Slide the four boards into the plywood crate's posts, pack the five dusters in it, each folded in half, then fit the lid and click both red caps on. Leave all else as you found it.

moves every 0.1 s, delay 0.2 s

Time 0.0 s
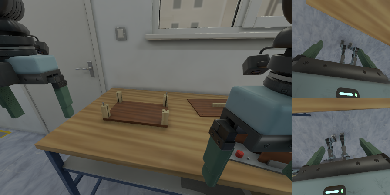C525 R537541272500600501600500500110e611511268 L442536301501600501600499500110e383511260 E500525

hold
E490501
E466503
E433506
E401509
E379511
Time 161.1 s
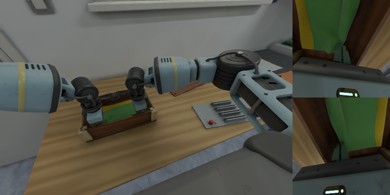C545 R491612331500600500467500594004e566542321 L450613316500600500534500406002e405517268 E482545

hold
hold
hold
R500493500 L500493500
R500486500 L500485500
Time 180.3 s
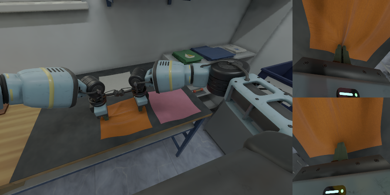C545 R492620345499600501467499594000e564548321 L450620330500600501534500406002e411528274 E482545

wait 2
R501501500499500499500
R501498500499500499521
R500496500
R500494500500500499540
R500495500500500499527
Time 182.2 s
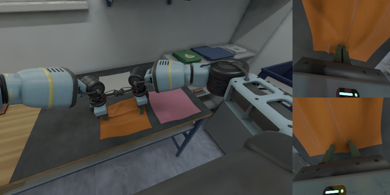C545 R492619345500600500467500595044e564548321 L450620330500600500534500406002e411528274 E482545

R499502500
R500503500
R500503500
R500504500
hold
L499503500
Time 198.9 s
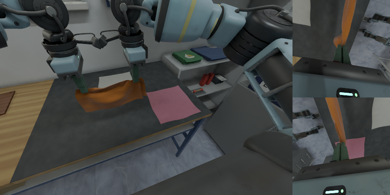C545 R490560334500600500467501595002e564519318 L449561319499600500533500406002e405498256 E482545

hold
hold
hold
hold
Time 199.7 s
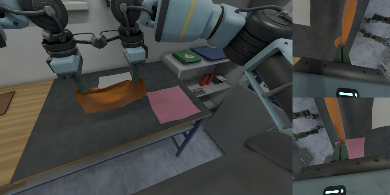C545 R490561334500600499467501595002e564519318 L449561319500600500533500406002e404498256 E482545

B500503500
B500504500
B501505500
B501507500
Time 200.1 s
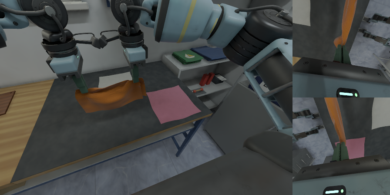C545 R490561334500600499467501595002e564519318 L449561319500600500533500406002e404498256 E482545

B501508500
B500508500
B500509500
B501511500
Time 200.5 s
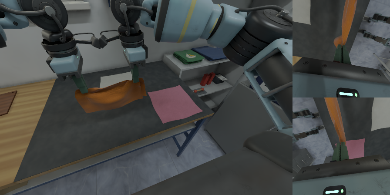C545 R490561334500600499467501595002e564519317 L449561319500600500533500406002e404498256 E482545

B501512501
B501513501
B501515500
B502516500
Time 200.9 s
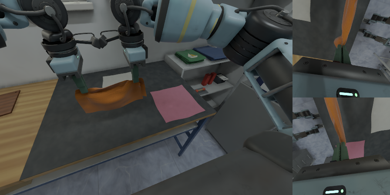C545 R490561334500600499467501595002e564519318 L449561319500600500533500406002e404498256 E482545

B502516500
B501517500
B501519500
B501519501
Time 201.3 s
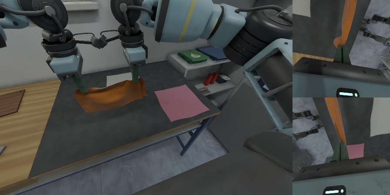C545 R490560334500600500467501595002e564519318 L449561319500600500533500406002e404498256 E482545

B502520501
B502521500
B502523500
B502524500
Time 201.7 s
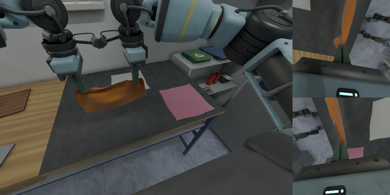C545 R490560334500600500467501595002e564519318 L449561319500600500533500406002e404498256 E482545

B502524501
B502525501
B502526500
B502527500
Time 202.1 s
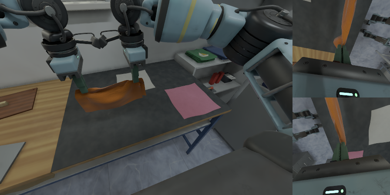C545 R490560334500600500467501595002e565519318 L449561319500600500533500406002e404498256 E482545

B502528501
B502529501
B502529500
B502530500
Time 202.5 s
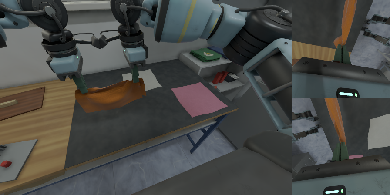C545 R490561334500600499467501595002e564519318 L449561319500600500533500406002e404498256 E482545

B503531501
B503532501
B502533500
B502534500
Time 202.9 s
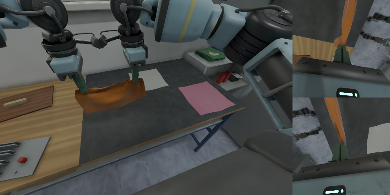C545 R490561334500600500467501595002e564519318 L449561319500600500533500406002e404498256 E482545

B503534501
B503534501
B503535501
B503536501
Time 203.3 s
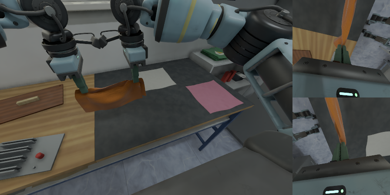C545 R490560334500600500467501595002e564519318 L449561319500600500533500406002e404498257 E482545

B503536500
B503536500
B503538501
B503538501
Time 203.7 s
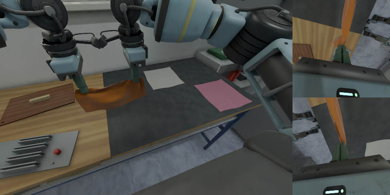C545 R490561334500600499467501595002e565519318 L449561319500600500533500406002e404498256 E482545

B503538501
B503539500
B503539500
B503540501
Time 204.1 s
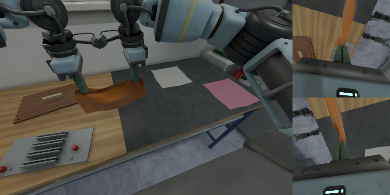C545 R490561334500600499467501595002e565519318 L449561319500600500533500406002e404498256 E482545

B503540501
B503540501
B503540501
B503540501
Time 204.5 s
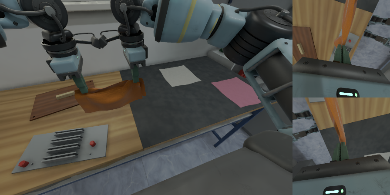C545 R490561334500600499467501595002e564519318 L449561319500600500533500406002e404498256 E482545

B503540500
B503541500
B503541501
B503541501
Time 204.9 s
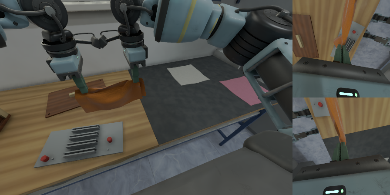C545 R490561334500600499467501595002e564519318 L449561319500600500533500406002e404498256 E482545

B503542501
B503542501
B504541501
B504541500
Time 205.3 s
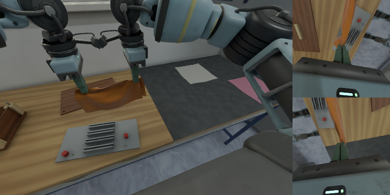C545 R490561334500600499467501595002e564519317 L449561319500600500533500406002e404498256 E482545

B503541500
B503541501
B503541501
B503541501
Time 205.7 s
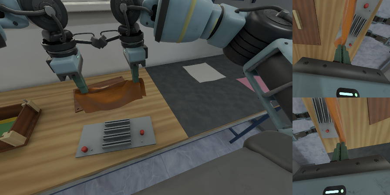C545 R490561334500600499467501595002e564519317 L449561319500600500533500406002e404498256 E482545

B503540501
B503540501
B503540500
B503539500
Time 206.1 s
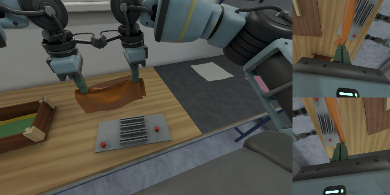C545 R490561334500600499467501595002e565519318 L449561319500600500533500406002e404498256 E482545

B503539501
B503539501
B503539501
B503539501
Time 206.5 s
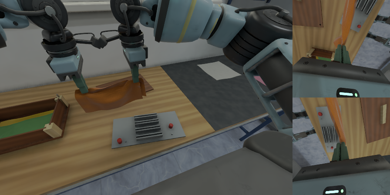C545 R490561334500600499467501595002e564519318 L449561319500600500533500406002e404498256 E482545

B503538500
B503537500
B503537501
B503537501
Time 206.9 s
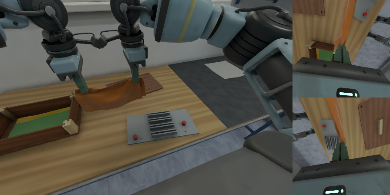C545 R490561334500600499467501595002e565519318 L449561319500600500533500406002e404498256 E482545

B503536501
B503535500
B503534500
B503533501
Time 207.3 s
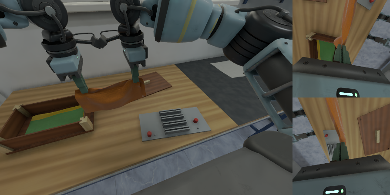C545 R490561334500600499467501595002e565519318 L449561319500600500533500406002e404498256 E482545

B502533501
B502532501
B503532500
B503531500
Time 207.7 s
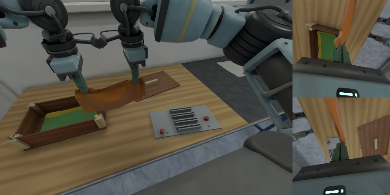C545 R490561334500600499467501595002e564519317 L449561319500600500533500406002e404498256 E482545

B502531500
B502530501
B502528501
B502527501
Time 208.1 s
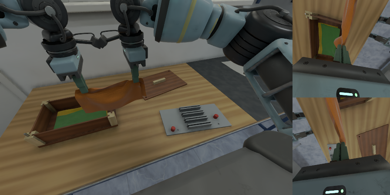C545 R490561334500600499467501595002e564519317 L449561319500600500533500406002e404498256 E482545

B502527500
B502526500
B502525500
B502524501
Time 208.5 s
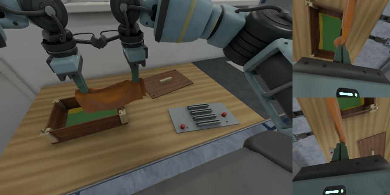C545 R490561334500600499467501595002e564519317 L449561319500600500533500406002e404498256 E482545

B502523501
B502522500
B502522500
B502521500
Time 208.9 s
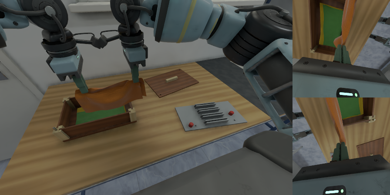C545 R490561334500600500467501595002e565519318 L449561319500600500533500406002e404498256 E482545

B501519501
B501518501
B501517500
B501516500
